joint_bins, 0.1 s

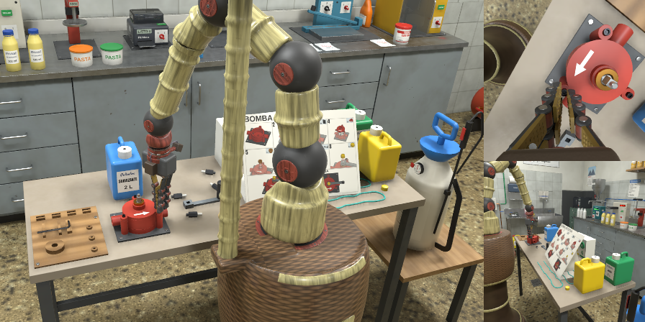R joints -36 9 42 104 0 23 -92, 392 265 84, 0 0 -100, 79 62 0, 7. Torso joints 295. Base. Camera -930 528 1012, 81 -32 -50, -33 -94 6

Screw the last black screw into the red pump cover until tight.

127 128 128 128 127 128 174 0 128 128 128 128
